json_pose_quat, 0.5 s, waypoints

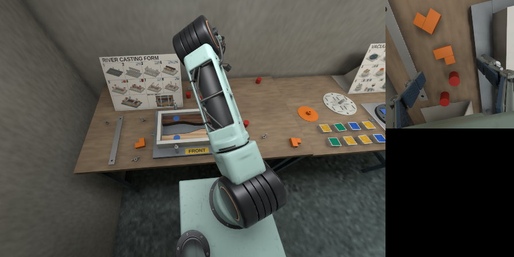R 638 -27 925, 0 0 -100, -100 -5 0, 114. Base. Head -5 58. Camera -12 129 1552, 53 -5 -85, -9 -100 0
{"arm": {"position": [0.638, -0.027, 0.925], "rotation": [0.000, -0.723, 0.691, 0.000], "gripper": 0.114}, "base": [0.000, 0.000, 0.000], "head": [-0.086, 1.011]}

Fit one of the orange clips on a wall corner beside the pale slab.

{"arm": {"position": [0.638, -0.027, 0.865], "rotation": [0.000, -0.726, 0.687, 0.001], "gripper": 0.049}}
